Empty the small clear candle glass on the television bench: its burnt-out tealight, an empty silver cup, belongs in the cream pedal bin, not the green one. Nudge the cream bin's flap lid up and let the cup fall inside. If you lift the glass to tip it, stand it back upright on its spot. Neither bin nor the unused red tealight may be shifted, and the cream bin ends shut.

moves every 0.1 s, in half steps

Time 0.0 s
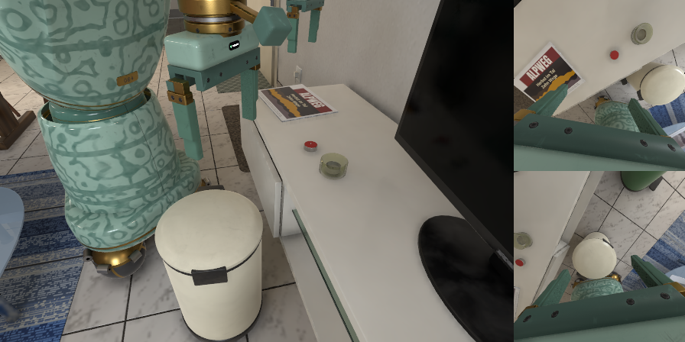C537 R488547333500600500447500415110e427480295 L527544438500600500446500416110e519500508

R500498500
R500506500 L500506500
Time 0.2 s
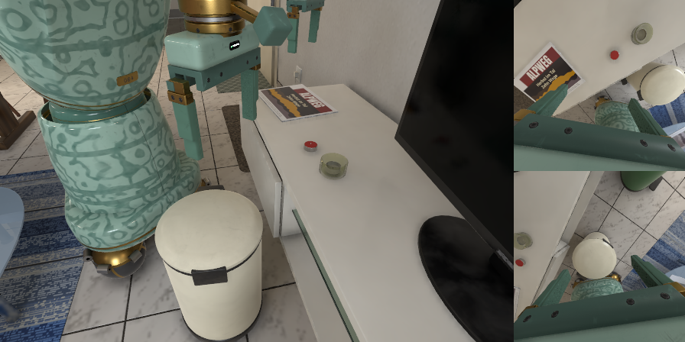C537 R488547333500600500447500415110e427480295 L527544438500600500446500416110e519500508

R499524502e507512494 L500520500e508500502
R499538502502500501500e511526490 L500536500502500501500e514510502
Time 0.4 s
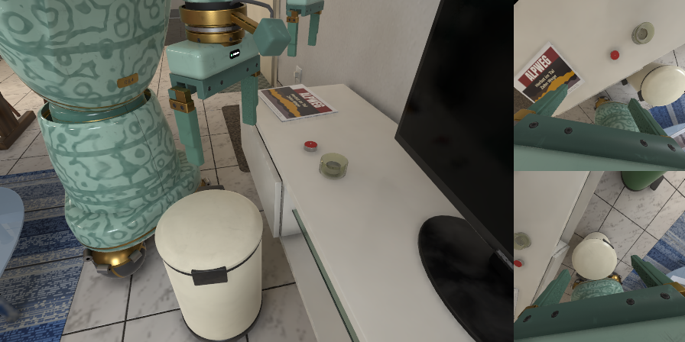C537 R488550334500600500447500415110e428481294 L527547438500600501446500416110e520500508

R500542500e511532485 L500542500e514522502
R500528500e508526488 L498530499e510522502
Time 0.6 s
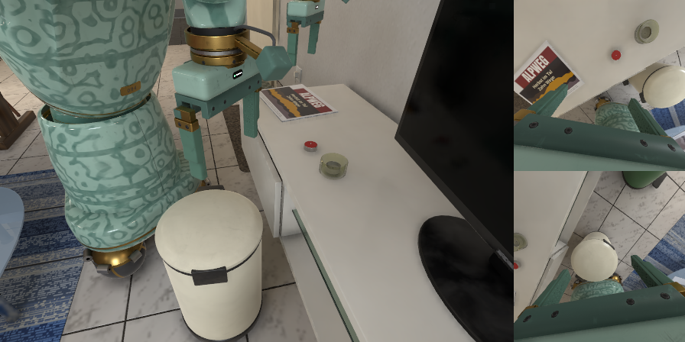C537 R488555333499600501447500415110e429485293 L527552438499600501446501416110e522503508

R497510501498500499500e505510494 L497512501498500499500e505510504
hold
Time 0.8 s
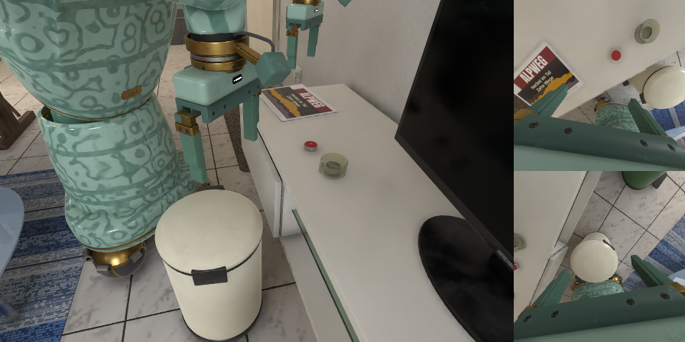C537 R488555333500600500447500415110e430486292 L527553438500600500446500416110e522504509

R497498501 L499496502
hold
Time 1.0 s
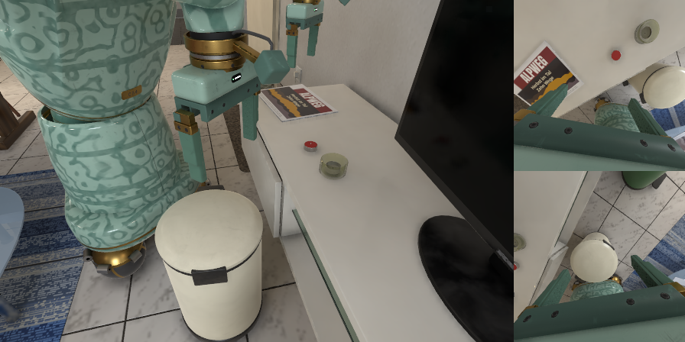C537 R488555333500600500447500415110e430486292 L527552438500600500446500416110e522504509

hold
R496498500 L499502497500500500486
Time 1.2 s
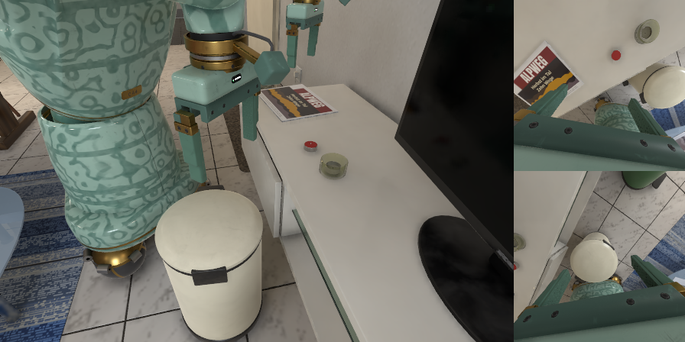C537 R488555333500600500447500415110e430486292 L527552438500600500447500416108e522504509

R480488495 L504510482
R463476489 L512520466500500500474
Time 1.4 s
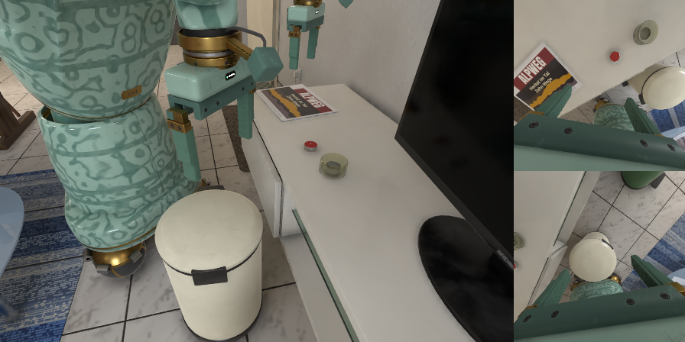C537 R485554333500600500447500415110e428485291 L528554435499600500446500416082e523505507

R440462481 L520532443
R421452474 L526542426498500499473
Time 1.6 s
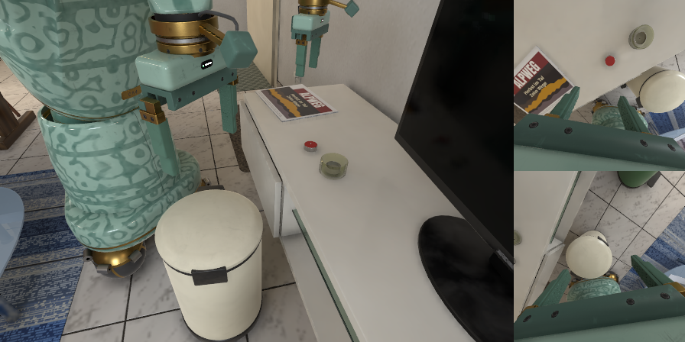C537 R478549330500600500447500415110e422483289 L531558429499600501446500416056e526508502

R413448473 L527546418
R413448473 L527546418499500497472
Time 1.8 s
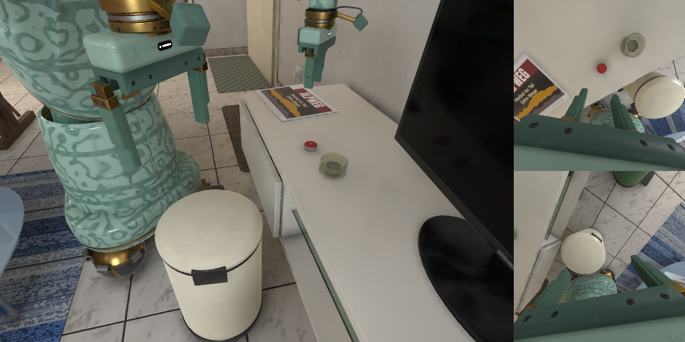C537 R469544327501600499447500415110e412480286 L534563420499600500446500416029e529513493

R413446473502500501500 L527546418
R417448475 L527548418498500499485
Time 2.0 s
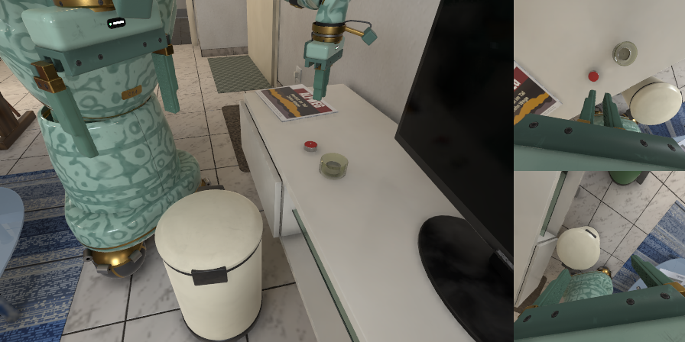C537 R460538324501600500447501415110e401479285 L537568411500600500446500416001e530517484

R430458481 L527556422
R449470485 L524562430
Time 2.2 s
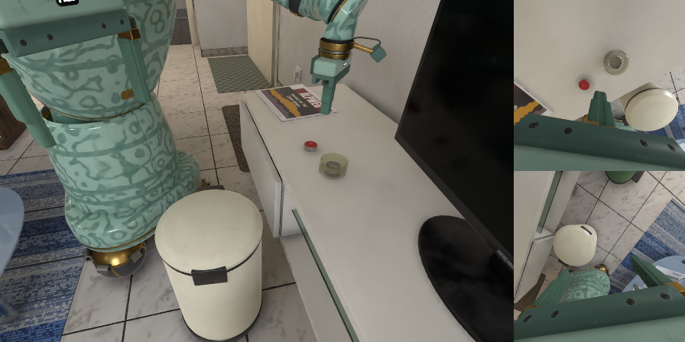C537 R453534322501600500447501415110e391478285 L541574403499600500446500416000e531521475

R473484492 L521568435
L518572442
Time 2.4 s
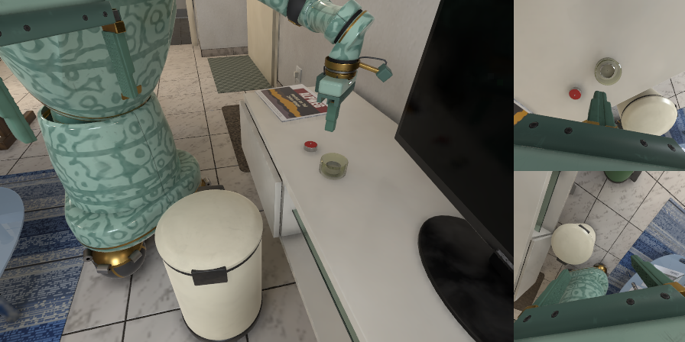C537 R451533321501600500447500415110e387478285 L543582396500600500446500416000e529526468

L517562455
L511544467
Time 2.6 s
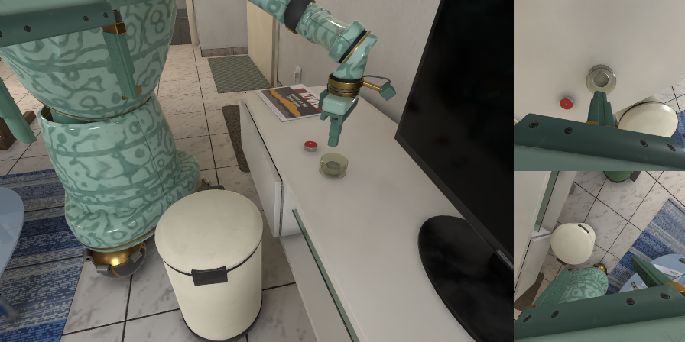C537 R451533321500600500447500415110e388478285 L545589390500600500446500416000e527531460

L505520485499498497500
L502506496
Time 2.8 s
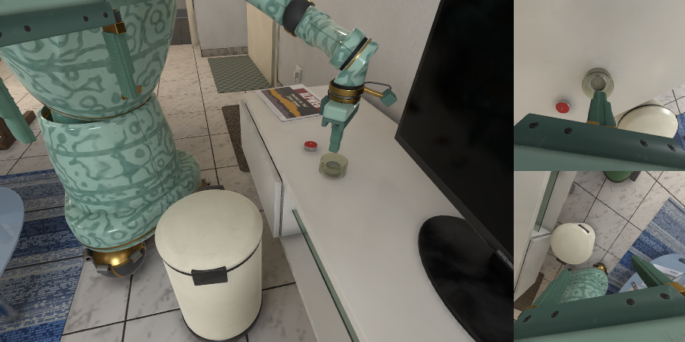C537 R451533321500600500447500415110e388478285 L545590390500600500447500415000e527531459

hold
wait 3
R497498501
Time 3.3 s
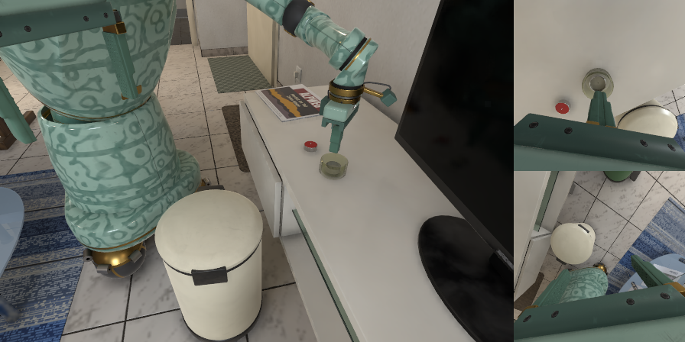C537 R451533321500600500447500415110e388478285 L545590390501600500447500415000e527531459

L500496500
hold
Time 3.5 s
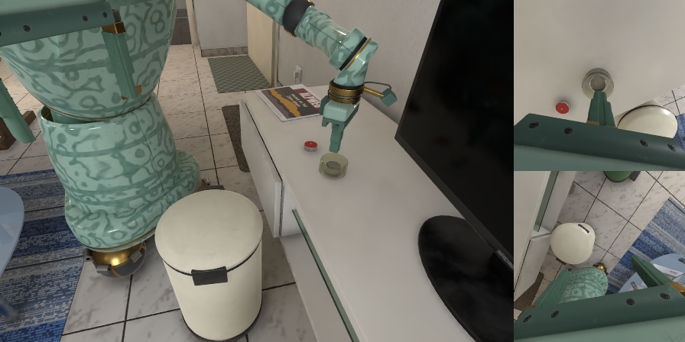C537 R451533321500600500447500415110e387478285 L546590390501600500447500415000e527531459

R500498500
hold
hold
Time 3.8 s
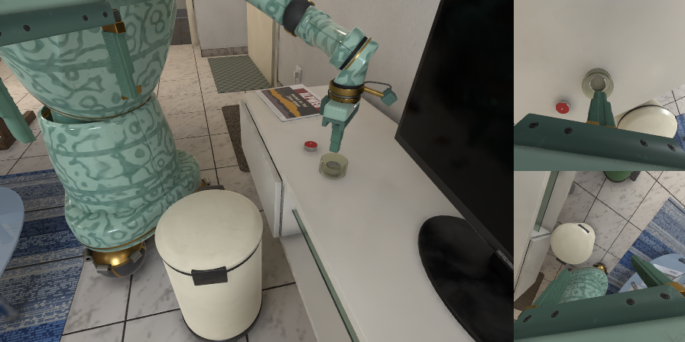C537 R451533321500600500447500415110e388478285 L546590390501600500447500415000e527531459

L504516502499500502500
L507532503
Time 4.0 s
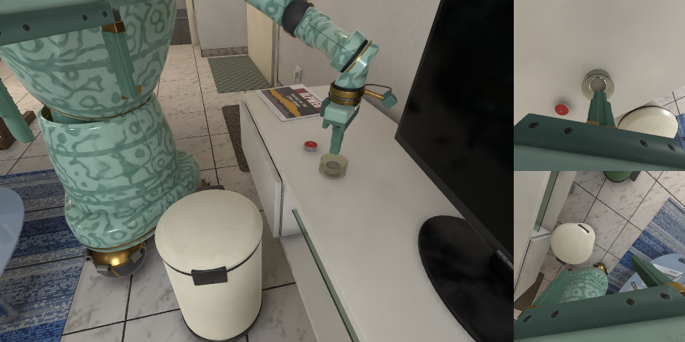C537 R451533321500600500447500415110e388478285 L546592390500600500447500415000e526531459

L507544503
L505544503500500500500
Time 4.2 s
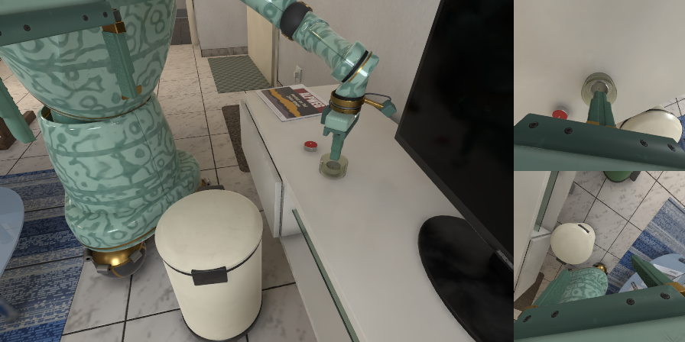C537 R451533321500600500447500415110e388478285 L547597390500600500447500415000e525533458

L501538503
L499528502
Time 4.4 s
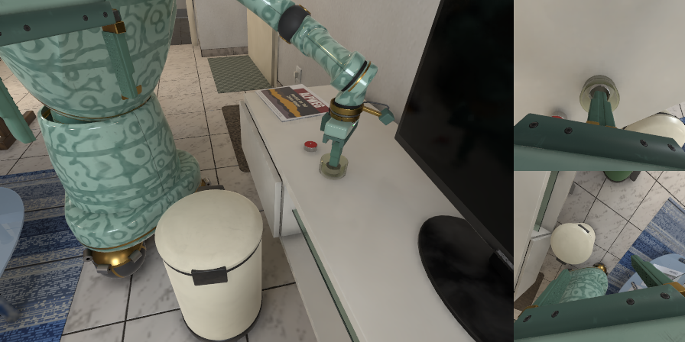C537 R451533321500600500447500415110e388478285 L547601390499600500447500415000e524535457

L499520502
L500514500500500500500
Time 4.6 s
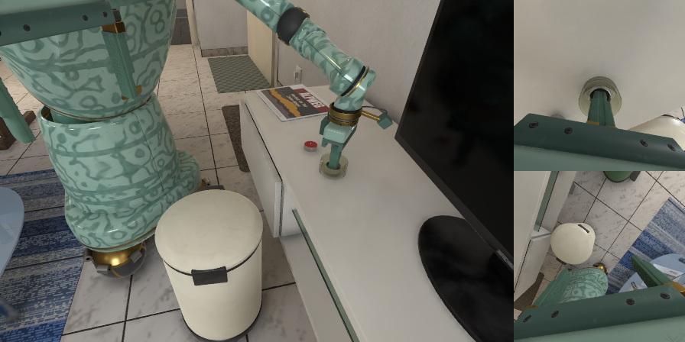C537 R451533321500600500447500415110e388478285 L547603390499600500447499415000e523536457

L500506500500498500500
L498502499500492500520
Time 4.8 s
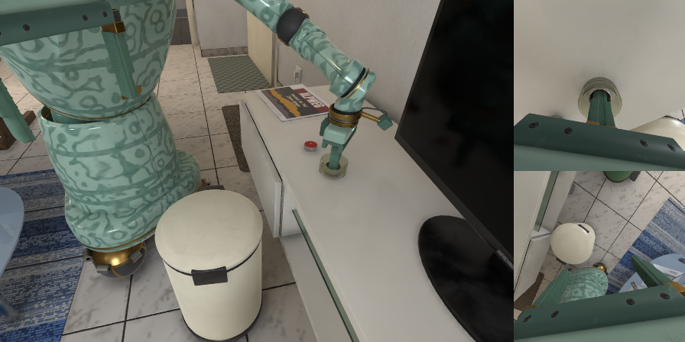C537 R451533321500600500447500415110e388478285 L547604390499600500448499415000e523536457

L499502502500488500500
L499502502500486500500
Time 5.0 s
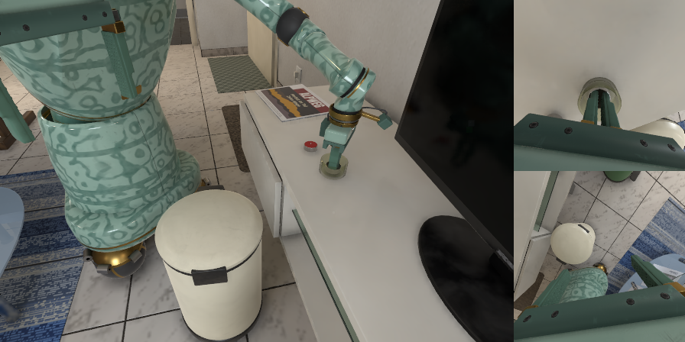C537 R451533321500600500447500415110e388478285 L547603390500600500452499412007e523536457

L499502502500486500500
R499498502 L499500502500488500500
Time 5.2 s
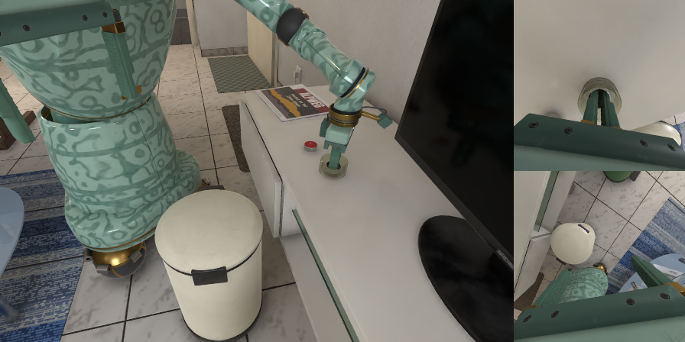C537 R451533321500600500447500415110e388478285 L547603390500600499456499410007e523537457

L499492502502492501500
L499480502
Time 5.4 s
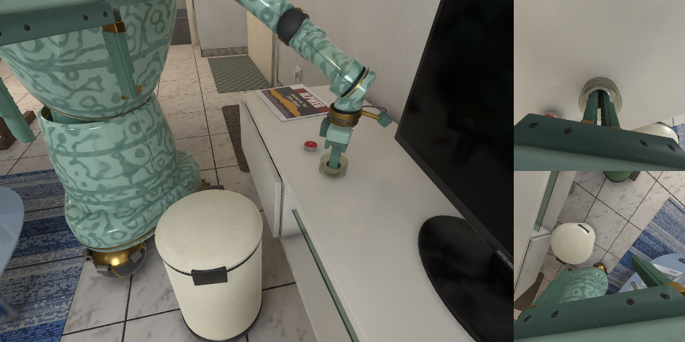C537 R451533321500600500447500415110e388478285 L547603390499600500459500409007e523536457

L500460500
L501448498498500499500
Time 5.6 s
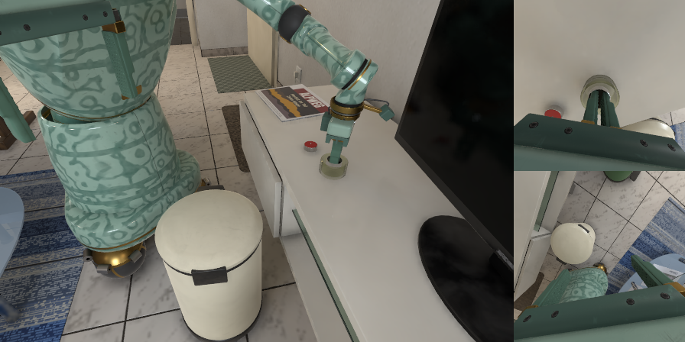C537 R451533321500600500447500415110e388478285 L547598390500600500459500409007e524535458

L501448498
L500458500
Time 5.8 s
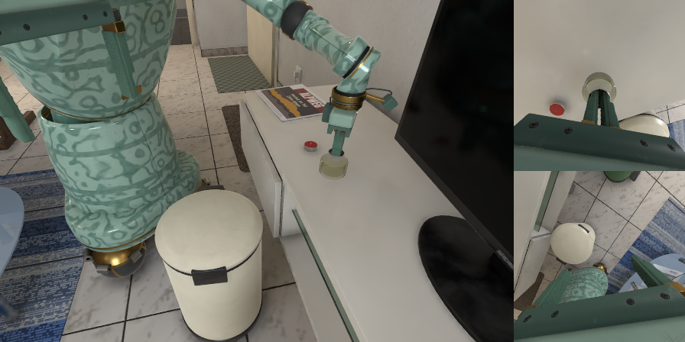C537 R451533321500600500447500415110e388478285 L547593390500600499459499409007e525533459

L499476502
hold
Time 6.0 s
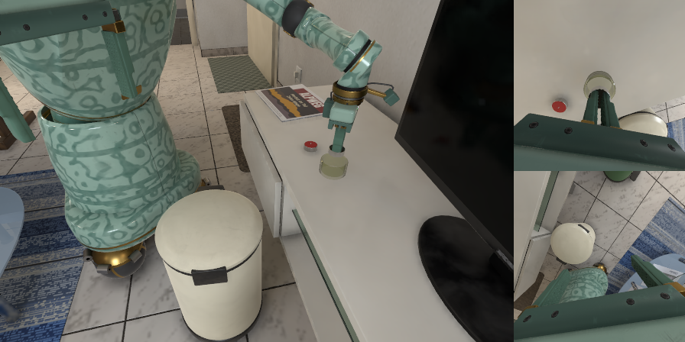C537 R451533321500600500447500415110e388478285 L547591390500600500459499409007e526532459

L500498500
hold
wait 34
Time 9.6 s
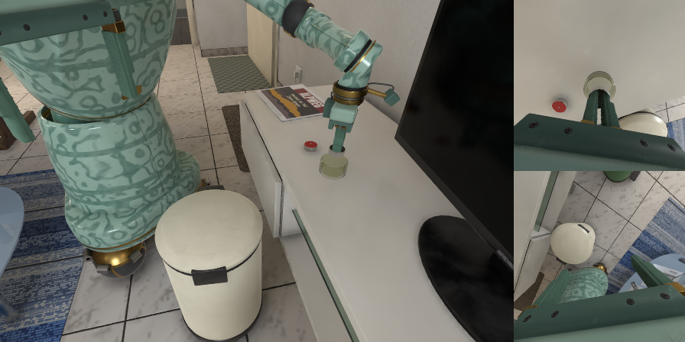C537 R451533321500600500447500415110e388478285 L547591390500600500459500409007e526532459

L471496506501494507500
L439496513502488514500
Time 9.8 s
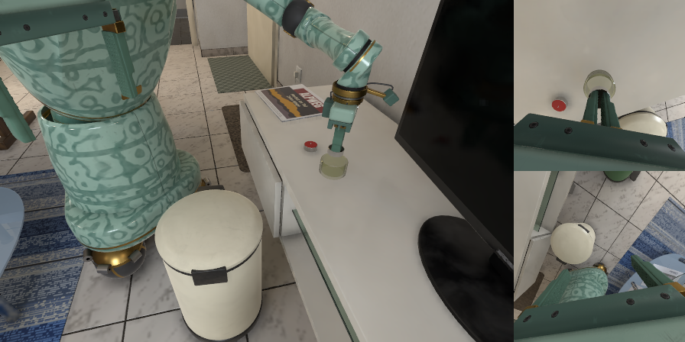C537 R451533321500600500447500415110e388478285 L545591391498600500460499408008e526532460

L412496519504482520500
L396496524506478525500
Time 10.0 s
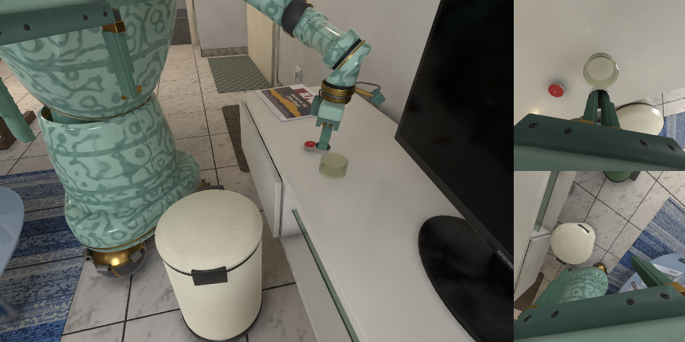C537 R451533321500600500447500415110e388478285 L533591393489599501468497405008e526532464

L387494525504476529500
L385494524504476529500
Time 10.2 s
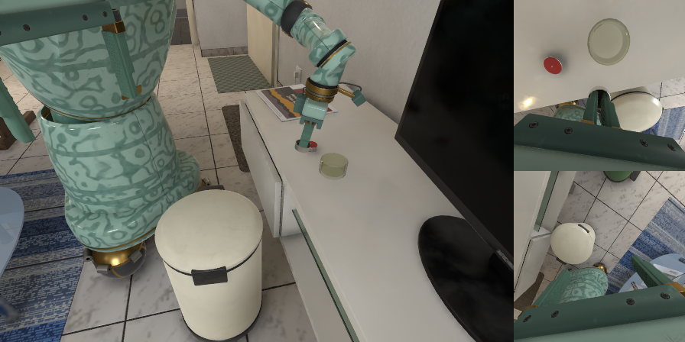C537 R451533321500600500447500415110e388478285 L524590395481598501475496403008e526533466

L383502525506476529500
L384512526506476529500e481528531
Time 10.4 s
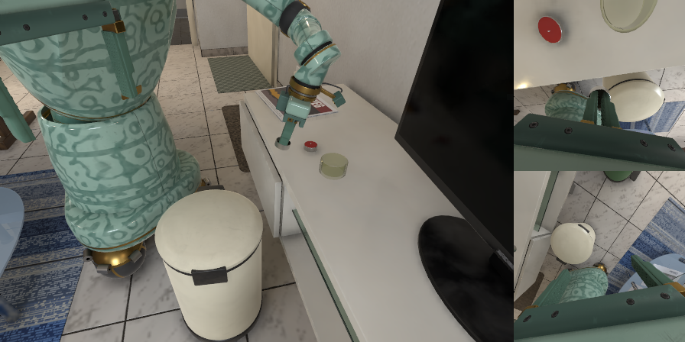C537 R451533321500600500447500415110e388478285 L512591398471596501484496401008e525534469

L387522525504478529500e472538531
L394532524503480526500
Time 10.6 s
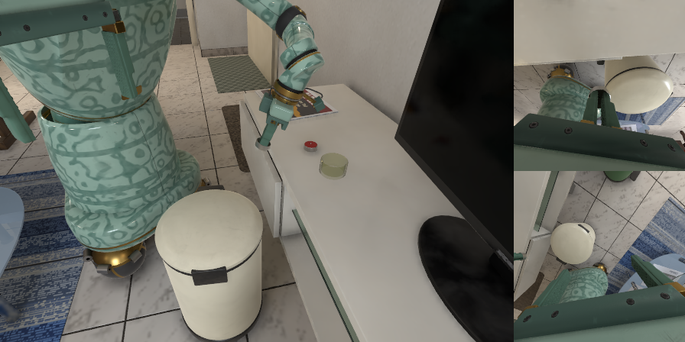C537 R451533321500600500447500415110e388478285 L500593400461592500493497400008e522538472

L397542523503480526500
L402552521504480524500
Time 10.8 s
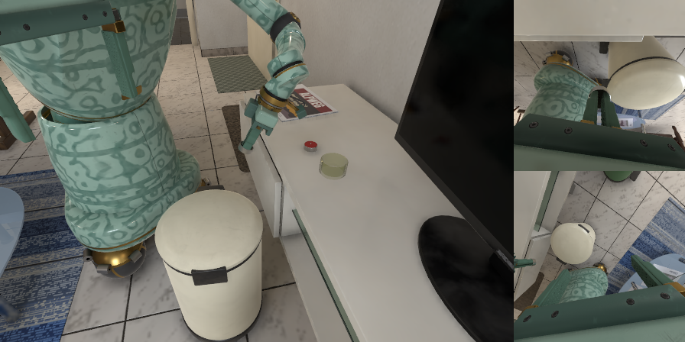C537 R451533321500600500447500415110e388478285 L486599403451587497502498400008e516545477

L415566518504484520500
L429576515502488514500
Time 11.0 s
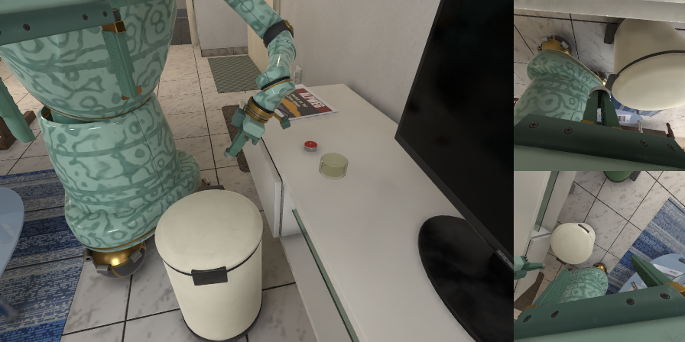C537 R451533321500600500447500415110e388478285 L479605405447585496507500400008e513547477

L453574511
L472562507
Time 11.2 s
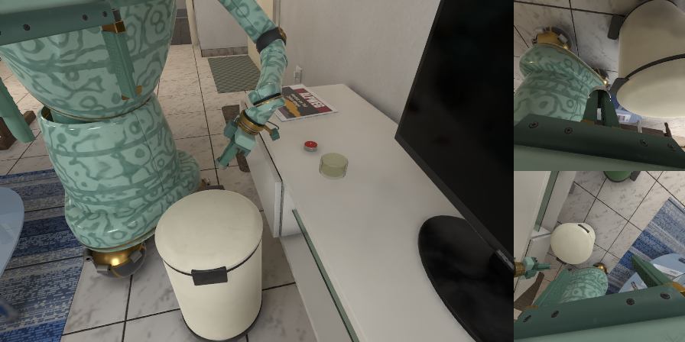C537 R451533321500600500447500415110e388478285 L474613406444583495509501400008e508551478

L488534503
L496510503
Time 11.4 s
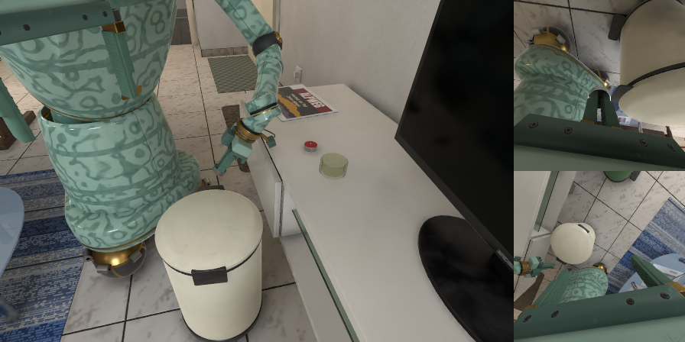C537 R451533321500600500447500415110e388478285 L472618406444583495509500400008e506553478

L502500501
hold
hold
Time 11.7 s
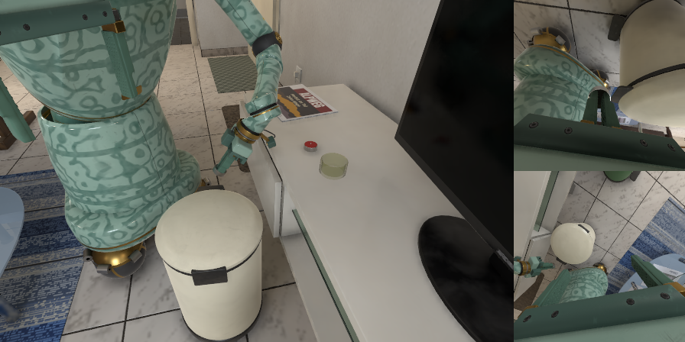C537 R451533321500600500447500415110e388478285 L473618406444583495509500400008e506553478

hold
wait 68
L503524499
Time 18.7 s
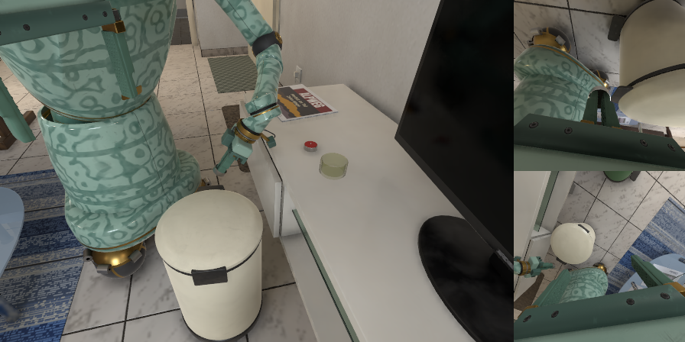C537 R451533321500600500447500415110e388478285 L473618406444583495509500400008e506553478

L504550497
L504568495
